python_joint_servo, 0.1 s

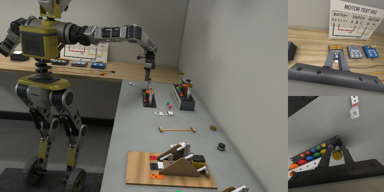R joints 33 103 -56 93 -77 68 -101, 291 -562 96, -1 4 -100, 100 4 -1, 36. L joints 18 47 8 129 -138 90 24, 476 353 252, 79 2 -62, 3 -100 0, 17. Torso joints 410. Base. Camera -1115 -844 535, 91 19 -37, 24 -97 10
right.servo_j([0.579, 1.794, -0.985, 1.630, -1.350, 1.188, -1.769])
right.gripper.move(0.036)
left.servo_j([0.318, 0.826, 0.137, 2.243, -2.415, 1.570, 0.418])
left.gripper.move(0.017)
torso.move(0.410)
base.move(0.000, 0.000, 0.000)

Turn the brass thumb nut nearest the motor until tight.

right.servo_j([0.584, 1.786, -0.990, 1.590, -1.380, 1.178, -2.270])
right.gripper.move(0.035)
left.servo_j([0.338, 0.825, 0.113, 2.243, -2.425, 1.579, 0.427])
